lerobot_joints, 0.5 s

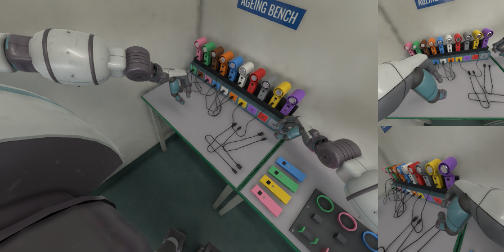R joints 49 48 -62 102 49 -28 67, 674 -69 114, -1 71 -71, 100 1 0, 6, tips 24 39 133, 27 77 135, 9 54 93. L joints 55 87 -67 128 50 -36 66, 524 331 225, 3 -34 -94, -100 -3 -2, 12, tips 21 -35 153, 23 -81 155, 9 -54 92. Torso joints 554. Base. Camera 107 39 743, 48 31 -82, 54 -84 0
{"right_j1.pos": 48.7, "right_j2.pos": 47.6, "right_j3.pos": -62.4, "right_j4.pos": 101.7, "right_j5.pos": 48.8, "right_j6.pos": -28.1, "right_j7.pos": 66.9, "right_grip.pos": 5, "right_thumb_x.pos": 24.2, "right_thumb_y.pos": 39.5, "right_thumb_z.pos": 132.9, "right_index_x.pos": 26.8, "right_index_y.pos": 76.7, "right_index_z.pos": 135.0, "right_middle_x.pos": 8.6, "right_middle_y.pos": 54.3, "right_middle_z.pos": 92.8, "left_j1.pos": 55.0, "left_j2.pos": 86.6, "left_j3.pos": -67.0, "left_j4.pos": 127.9, "left_j5.pos": 50.4, "left_j6.pos": -36.1, "left_j7.pos": 65.7, "left_grip.pos": 10, "left_thumb_x.pos": 21.3, "left_thumb_y.pos": -35.2, "left_thumb_z.pos": 152.9, "left_index_x.pos": 23.0, "left_index_y.pos": -80.8, "left_index_z.pos": 155.2, "left_middle_x.pos": 9.0, "left_middle_y.pos": -54.0, "left_middle_z.pos": 92.5, "t1.pos": 554.2, "forward.pos": 0.0, "left.pos": 0.0, "turn_left.pos": 0.0}

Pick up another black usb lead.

{"right_j1.pos": 52.2, "right_j2.pos": 41.5, "right_j3.pos": -64.8, "right_j4.pos": 97.7, "right_j5.pos": 51.9, "right_j6.pos": -29.7, "right_j7.pos": 62.5, "right_grip.pos": 5, "right_thumb_x.pos": 24.3, "right_thumb_y.pos": 39.2, "right_thumb_z.pos": 133.0, "right_index_x.pos": 26.4, "right_index_y.pos": 76.7, "right_index_z.pos": 134.9, "right_middle_x.pos": 7.9, "right_middle_y.pos": 54.3, "right_middle_z.pos": 92.3, "left_j1.pos": 54.9, "left_j2.pos": 86.6, "left_j3.pos": -67.0, "left_j4.pos": 127.8, "left_j5.pos": 50.4, "left_j6.pos": -35.9, "left_j7.pos": 65.7, "left_grip.pos": 10, "left_thumb_x.pos": 21.5, "left_thumb_y.pos": -35.3, "left_thumb_z.pos": 152.9, "left_index_x.pos": 22.7, "left_index_y.pos": -80.6, "left_index_z.pos": 155.1, "left_middle_x.pos": 8.9, "left_middle_y.pos": -54.0, "left_middle_z.pos": 92.6, "t1.pos": 554.3, "forward.pos": -11.3, "left.pos": -8.2, "turn_left.pos": -4.1}
